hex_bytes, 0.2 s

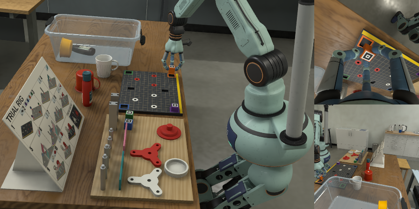R 139 797 1674, 0 100 -1, 1 -1 -100, 27, tips 0 -17 146, 20 12 146, -21 11 146. Base. Camera 862, 4 52 85, 100 -8 0

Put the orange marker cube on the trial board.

8177CF859800800800EAA800800800800800800800800800800800800
